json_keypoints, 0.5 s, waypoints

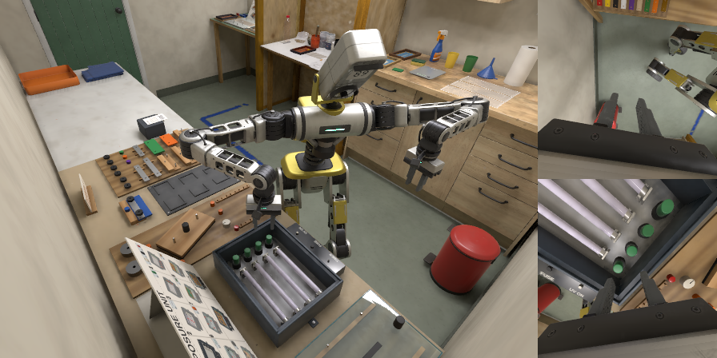R 342 -299 106, 1 0 -100, -18 -98 0, 44. L 323 231 202, 0 -1 -100, -93 -37 0, 32. Base. Camera 1036 -410 888, -76 14 -64, 17 99 1
{"right": {"points": [341.6, -299.1, 226.0, 347.9, -267.4, 106.1, 336.5, -330.8, 106.0]}, "left": {"points": [323.3, 232.1, 322.5, 299.0, 221.8, 202.5, 347.8, 241.1, 202.4]}, "base": [0.0, 0.0, 0.000]}

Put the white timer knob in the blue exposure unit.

{"right": {"points": [275.2, -381.1, 239.2, 277.6, -348.6, 119.3, 272.9, -412.9, 119.0]}, "left": {"points": [322.6, 232.6, 322.6, 298.4, 222.2, 202.6, 347.2, 241.6, 202.6]}}
